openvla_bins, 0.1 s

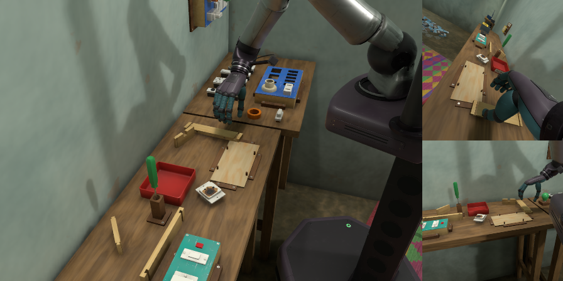R 72 -75 1093, 2 92 39, -56 33 -76, 57, tips 15 11 124, 21 83 126, 4 83 125, -13 84 122, -28 85 109. Camera 682, -2 -80 -60

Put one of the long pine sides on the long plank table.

129 130 129 132 123 124 152 128 128 128 128 128 128 128 128 128 128 128 128 128 128 128
